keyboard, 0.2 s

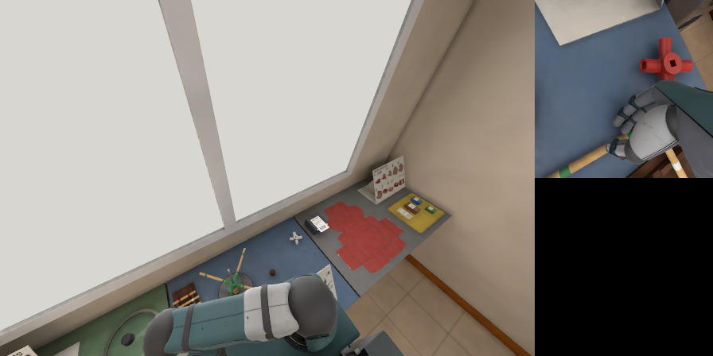R -197 1140 105, -46 80 39, 61 60 -52, 18, tips 16 30 124, 24 64 125, 7 64 126. Base. Camera 1166, 0 67 74, 100 0 0

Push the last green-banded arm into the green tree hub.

> a6 s1 e3
